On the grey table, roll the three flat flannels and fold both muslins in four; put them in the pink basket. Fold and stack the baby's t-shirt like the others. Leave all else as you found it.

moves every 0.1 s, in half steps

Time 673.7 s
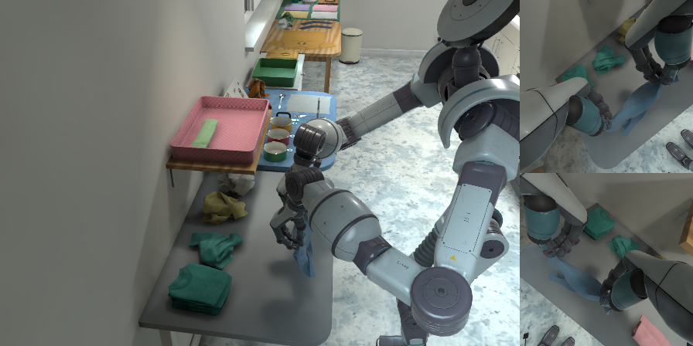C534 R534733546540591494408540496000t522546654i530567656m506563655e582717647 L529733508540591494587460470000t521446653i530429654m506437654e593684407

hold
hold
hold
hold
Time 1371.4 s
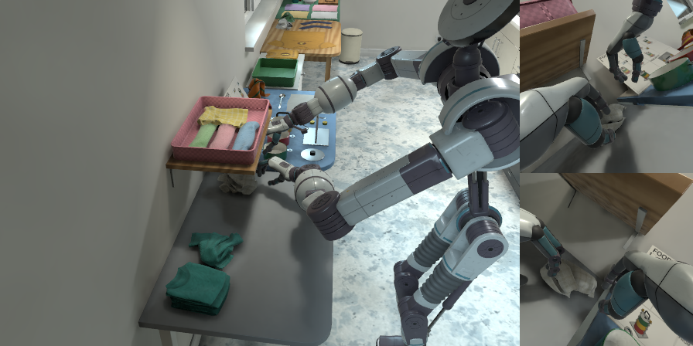C534 R499760687460591493410459485023t521537653i530580654m506581654e643670721 L506770649451579536564561452035t521470653i530414655m506414655e552708507

R512500471502496494500t500502500i500499500m500499500 L504490468498502494500e486482467
R512502473502496494500t501507498i500495499m500497499 L504492470498502494500
R512502473500496494500t500499500i500501500m501500500 L500490470496502496500
R512504475501496492500i500501501m500500501 L504492474496504496500
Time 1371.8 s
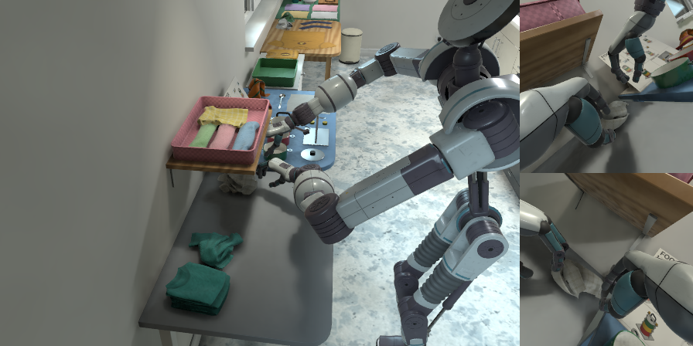C534 R502760681464593493409463482021t522539652i530580654m506580654e641666721 L507768643454582535565558450035t521470653i530414655m506414655e549705500

R510506473501496492500i500502501m500501501 L502492472496504496500
R506506472 L502492476498504496500
R506514472500498496500 L500494478498504496500e488480477
R504516474500498496500 L501496482498506496500
